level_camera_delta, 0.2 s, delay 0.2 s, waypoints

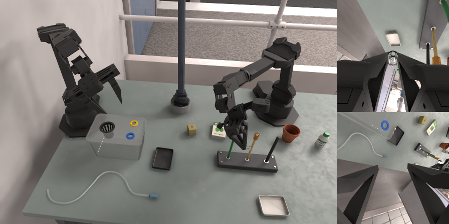R -164 477 535, 43 90 -8, 83 -36 44, 53. L 252 601 488, 41 81 -42, 38 27 88, 15. Camera 808, 1 68 73, 100 -1 0

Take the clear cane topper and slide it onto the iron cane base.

R558497495495491487497 L489481506487529490496
